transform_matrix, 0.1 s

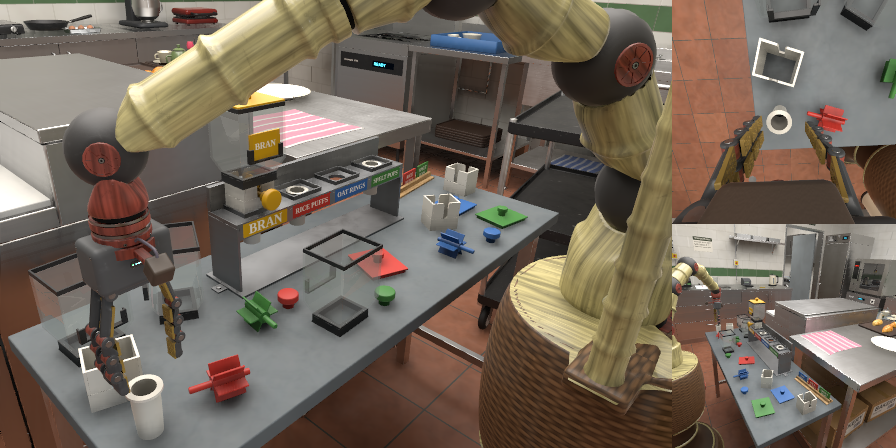R 385 613 119, -1 -2 -100, 6 -100 2, 68. Base. Camera -149 815 566, 64 -64 -43, -70 -72 3
matrix: 0.998 0.060 -0.008 0.385 0.060 -0.998 -0.016 0.613 -0.009 0.015 -1.000 0.119; gripper: 0.068
base: 0.000 0.000 0.000

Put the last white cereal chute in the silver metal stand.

matrix: 0.998 0.060 -0.007 0.383 0.060 -0.998 -0.006 0.619 -0.007 0.006 -1.000 0.112
